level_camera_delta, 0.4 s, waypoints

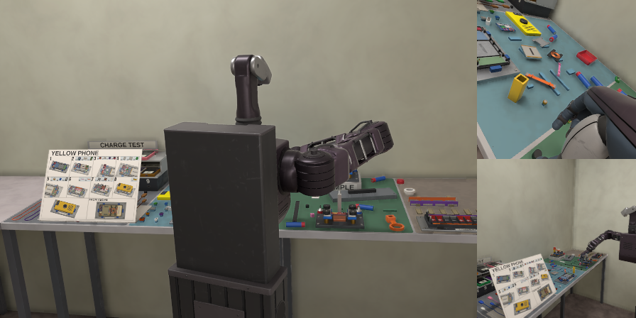R 92 578 1567, -22 97 -5, -23 0 97, 22, tips 13 15 105, 13 63 106, 5 37 62, -8 34 56, -18 33 50. Base. Camera 669, -1 26 97, 100 5 0

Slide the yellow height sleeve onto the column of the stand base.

R401502566497505514497t500502499i500499500m500500501r500500501l501500499 B500500500
